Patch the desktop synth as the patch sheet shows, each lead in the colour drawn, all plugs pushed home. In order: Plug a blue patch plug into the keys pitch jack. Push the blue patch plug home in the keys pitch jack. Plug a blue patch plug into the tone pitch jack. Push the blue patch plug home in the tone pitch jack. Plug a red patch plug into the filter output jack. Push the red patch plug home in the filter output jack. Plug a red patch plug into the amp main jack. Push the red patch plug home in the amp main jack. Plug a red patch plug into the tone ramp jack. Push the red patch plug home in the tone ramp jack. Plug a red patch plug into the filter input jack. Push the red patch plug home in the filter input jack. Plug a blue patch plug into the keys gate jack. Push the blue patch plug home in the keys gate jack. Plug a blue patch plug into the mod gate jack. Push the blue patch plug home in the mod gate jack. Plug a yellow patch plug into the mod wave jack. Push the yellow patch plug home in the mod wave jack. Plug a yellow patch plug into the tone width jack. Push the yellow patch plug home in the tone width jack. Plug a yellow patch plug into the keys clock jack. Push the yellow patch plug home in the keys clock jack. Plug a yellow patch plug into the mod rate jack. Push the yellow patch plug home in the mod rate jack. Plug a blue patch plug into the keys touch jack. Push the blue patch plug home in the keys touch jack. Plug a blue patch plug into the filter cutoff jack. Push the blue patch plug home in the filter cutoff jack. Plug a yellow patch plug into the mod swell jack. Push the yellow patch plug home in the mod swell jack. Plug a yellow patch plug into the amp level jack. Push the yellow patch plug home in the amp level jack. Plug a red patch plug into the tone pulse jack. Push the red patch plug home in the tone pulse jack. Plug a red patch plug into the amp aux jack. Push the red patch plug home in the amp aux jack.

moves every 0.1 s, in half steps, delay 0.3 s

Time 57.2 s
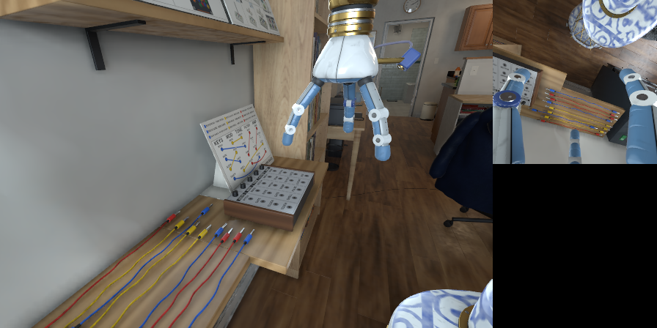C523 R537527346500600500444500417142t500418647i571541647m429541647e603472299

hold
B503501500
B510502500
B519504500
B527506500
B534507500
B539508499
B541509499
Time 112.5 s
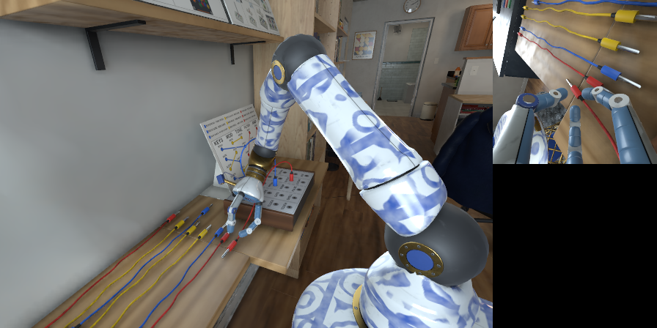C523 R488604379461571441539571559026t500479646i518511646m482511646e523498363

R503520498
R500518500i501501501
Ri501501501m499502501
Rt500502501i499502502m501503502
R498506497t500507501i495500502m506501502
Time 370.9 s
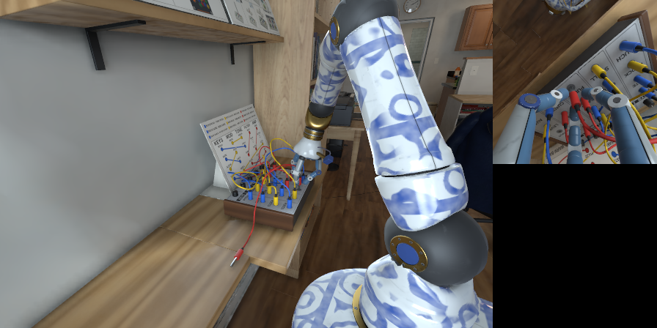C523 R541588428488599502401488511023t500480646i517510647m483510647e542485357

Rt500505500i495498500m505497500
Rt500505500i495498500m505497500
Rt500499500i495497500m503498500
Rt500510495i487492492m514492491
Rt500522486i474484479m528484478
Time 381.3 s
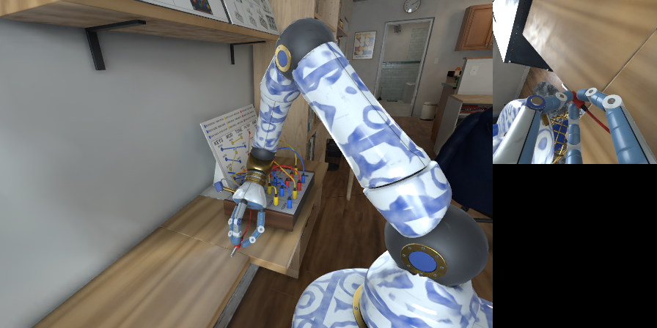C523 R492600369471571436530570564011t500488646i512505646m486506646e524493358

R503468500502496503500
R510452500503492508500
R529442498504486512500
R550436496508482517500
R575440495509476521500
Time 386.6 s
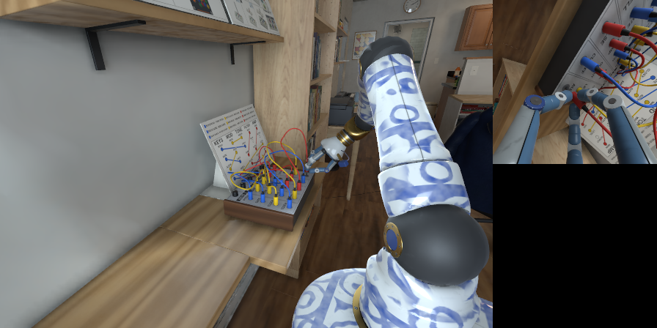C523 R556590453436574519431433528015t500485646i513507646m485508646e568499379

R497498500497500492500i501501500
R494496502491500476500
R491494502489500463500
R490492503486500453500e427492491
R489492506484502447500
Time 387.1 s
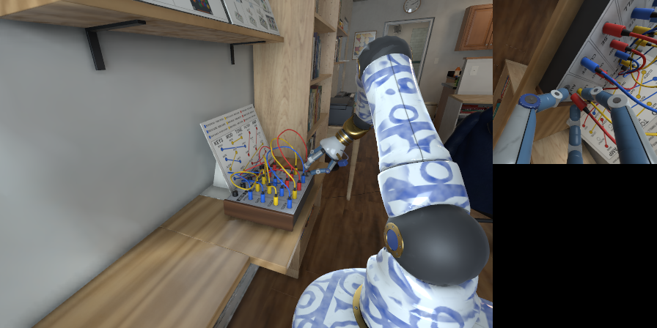C523 R555590453442580516426440530023t500480647i517510647m483510647e565499378

R487494505485502446500
R488494504486500447500
R491494505486500453500
R492496503489500463500t500505500i496497500m505497500
R496498501495500481500
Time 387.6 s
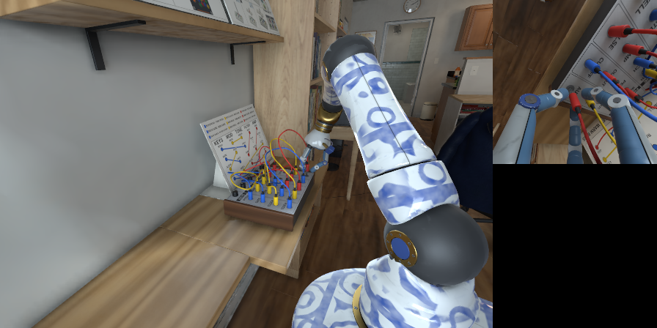C523 R554589454484599505408483536023t500480647i517510647m483510647e546499376

Rt500505500i496497500m505497500
Rt500505500i495498500m505497500
Rt500505500i495498500m505496500
Rt500500499i495498500m501499499
Rt500506497i494496496m508495495
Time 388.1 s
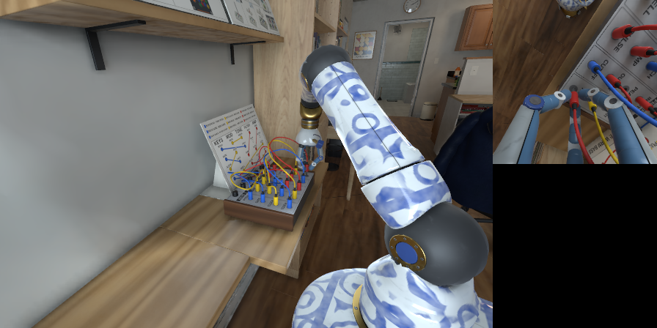C523 R553588454500600500407500536012t500486647i513507647m488508647e539502377

Rt500518490i479488485m523486484
Rt500525485i473484477m530482476
Rt500523486i473485479
R500502500m528483477
R500510500
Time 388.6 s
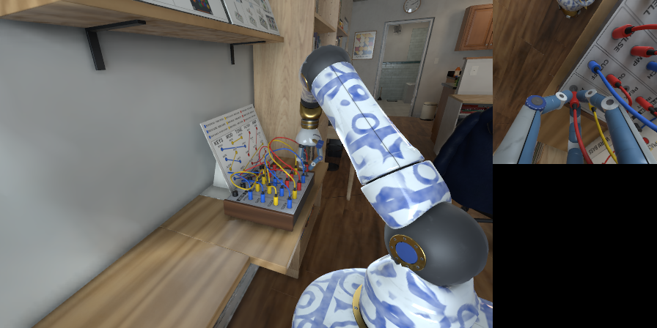C523 R553588454500600500407500536007t500488646i510505646m490507647e539502377

R500516500
R500522500t500525484i471483475m531481474
R500526500t500528481i468481471m533479469
R502526499t500530479i465480467m536477465
R502530499i466480468
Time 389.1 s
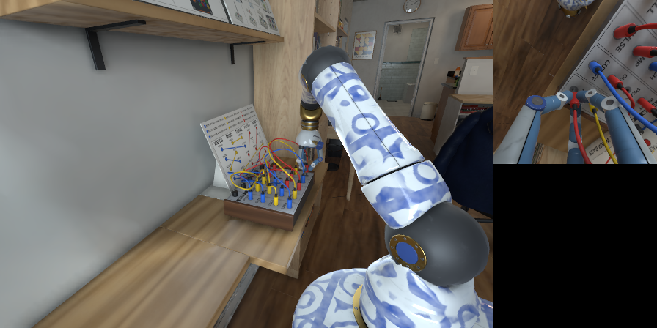C523 R554591454500600500407500536007t500488646i509506646m491507646e539503378

R500532500
R500524500
hold
hold
hold
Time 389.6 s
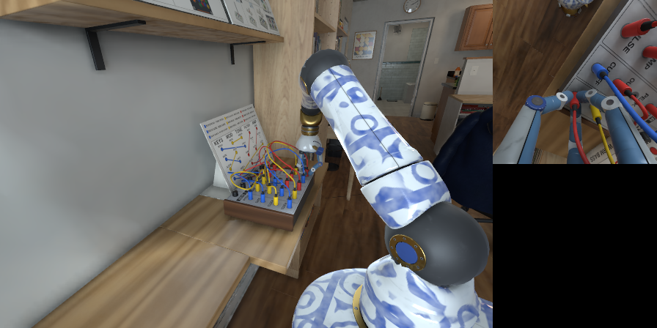C523 R554594454500600501407500536006t500489646i509506645m491507646e539504379

R500508500
R500500500500500500500t500523486i472484478m529482477
R500500500t500508496i489494494m511493494
R500500500t500499500i499500500m500501500
Ri501500500m499500500
Rt500499499i501501499m499501499
Rt500499499i501501499m499501499
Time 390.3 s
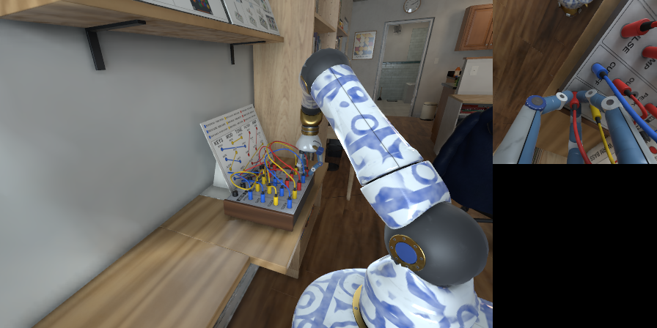C523 R554594454500600501407500536008t500487646i510506646m490507647e539503378

Rt500495500i505503500m495503500
Rt500493500i506503500m493503500
Rt500495501i505503501m495501500
hold
Ri502501501m499500501
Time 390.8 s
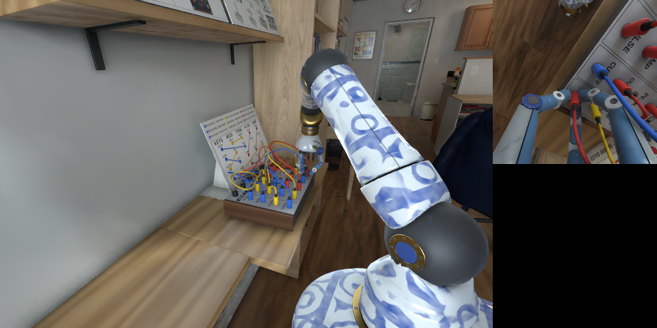C523 R554594454500600501407500536020t500481646i515509646m485510646e539503378

R502496499501500502500m499500500
R503490498503500508500
R506484498504500518500
R507478499507500528500e537480492
R509474498512500539500e553474489
R512474496514500547500e567474488
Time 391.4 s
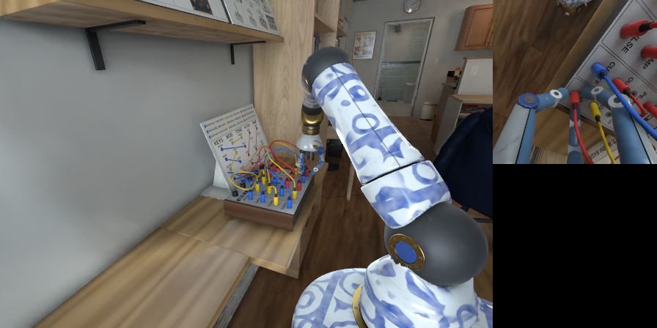C523 R554593454496600502407495536026t500479647i518511647m482510646e542501377

R515474496514498550500
R518472496515498549500
R523464494513500543500
R530454489510500535500
R536440487507500525500
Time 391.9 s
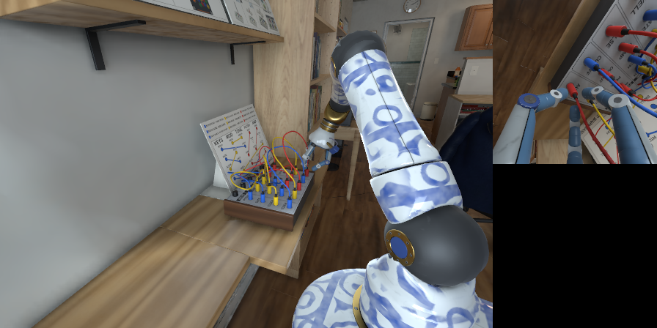C523 R556586454459590513416457533026t500479647i518511647m482510646e559496375

R540426484504500515500
R540416479501498504500
R534412478499496498500
R530410477499490493500
R527412476500484484500
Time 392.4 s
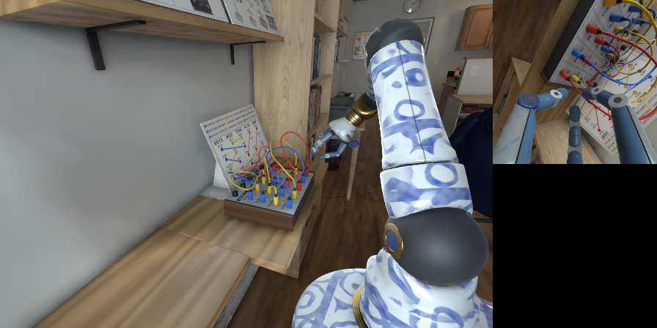C523 R564569451439577519429436529026t500479647i518511647m482510646e569491370

R517422476497474477500
R507430477495468471500
R498446478496468472500
R491462479496472478500
R489478483496480485500
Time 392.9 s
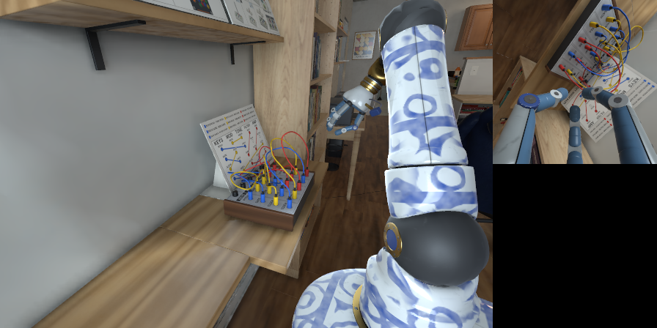C523 R572546444448585510417447518026t500479647i518511647m482510646e569487364

R489488489495488491500
hold
R499498498
hold
hold
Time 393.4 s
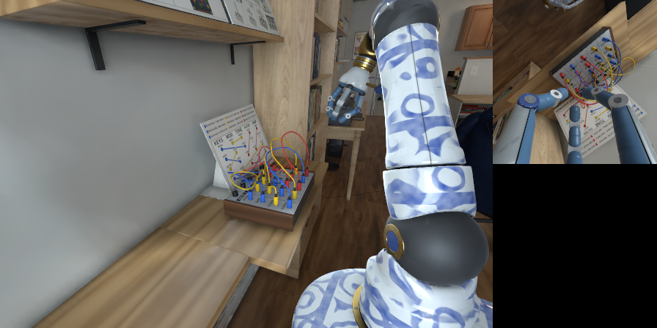C523 R570539439461592498408461503026t500479647i518511647m482510646e566487364

hold
hold
hold
hold
hold
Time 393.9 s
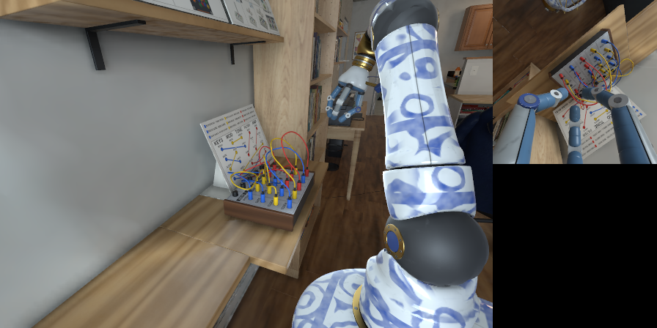C523 R570539439461592498408461503026t500479647i518511647m482510646e566487364

hold
hold
hold
hold
hold
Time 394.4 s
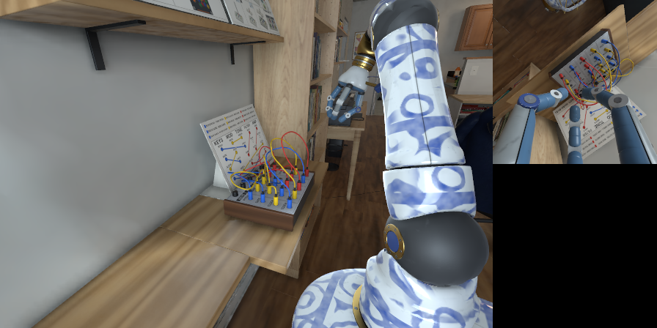C523 R570539439461592498408461503026t500479647i518511647m482510646e566487364

done
